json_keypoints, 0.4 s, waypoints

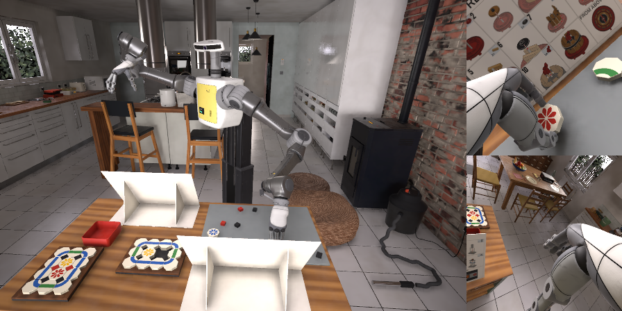R 548 -119 1445, 0 0 -100, 100 0 0, 104, tips 9 -10 133, 25 112 135, 7 113 135, -11 113 131. L 268 740 907, 1 1 -100, -76 -65 -2, 31, tips 13 -17 134, 16 -81 135, 6 -47 74, -11 -44 66. Base. Camera 893 1291 1609, -56 -74 -37, -80 60 1
{"right": {"points": [548.6, -118.5, 1564.7, 486.6, -118.9, 1444.7, 610.3, -118.8, 1444.6], "thumb": [8.8, -10.0, 133.1], "index": [24.9, 112.2, 134.9], "middle": [6.5, 112.7, 135.3], "ring": [-11.4, 113.1, 131.4]}, "left": {"points": [266.6, 739.1, 1027.4, 248.9, 723.7, 907.0, 287.7, 756.5, 907.8], "thumb": [13.1, -17.0, 134.1], "index": [16.0, -80.7, 135.5], "middle": [6.5, -47.4, 74.4], "ring": [-10.7, -43.6, 66.0]}, "base": [0.0, 0.0, 0.000]}

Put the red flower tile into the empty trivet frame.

{"right": {"points": [550.1, -118.8, 1564.1, 487.9, -119.1, 1444.3, 611.6, -119.1, 1443.9]}, "left": {"points": [352.2, 681.5, 1038.8, 338.3, 672.8, 918.6, 368.6, 692.5, 919.1], "thumb": [13.1, -27.1, 133.1], "index": [16.7, -72.0, 134.4], "middle": [6.5, -47.4, 69.9], "ring": [-10.7, -45.0, 61.6]}}
